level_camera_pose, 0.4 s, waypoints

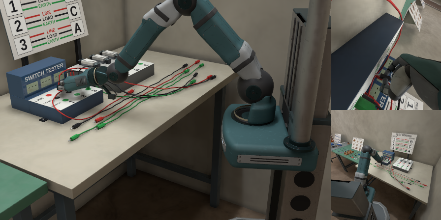R -372 583 1465, -56 30 77, -81 -1 -58, 0, tips 15 34 106, 19 54 108, 7 45 63. Base. Camera 667, 0 43 90, 100 1 0
R407646616444530577419499442000t500500500i500500500m500500500 B500500500

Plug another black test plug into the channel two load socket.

R406646617444531577419500442000t505512492i504482487
